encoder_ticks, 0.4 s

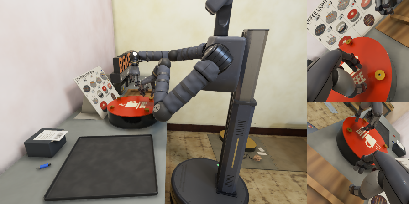R joints 75 34 -74 63 113 -86 -83, 580 -167 137, 0 2 -100, -34 94 2, 35, tips 15 22 124, 24 72 125, 6 72 125, -10 40 66, -22 38 59. L joints 40 15 -55 126 12 -115 61, 440 29 136, 1 -1 -100, -100 0 -1, 35, tips 15 -22 124, 23 -72 125, 6 -72 125, -10 -40 66, -21 -39 60. Torso joints 652. Base. Camera 135 1036 504, 24 -90 -37, -97 -26 0
2907,2430,1208,2769,3338,1065,1104,35,15,22,124,24,72,125,6,72,125,-10,40,66,-22,38,59,2502,2221,1423,3487,2181,745,2742,35,15,-22,124,23,-72,125,6,-72,125,-10,-40,66,-21,-39,60,652,0,0,2048

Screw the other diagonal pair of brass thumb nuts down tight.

2907,2428,1207,2768,3337,1066,1105,35,15,22,124,24,72,125,6,72,126,-10,40,66,-21,39,58,2502,2224,1425,3488,2184,747,2740,35,15,-21,124,23,-72,125,6,-72,125,-10,-40,66,-21,-39,60,652,0,0,2111
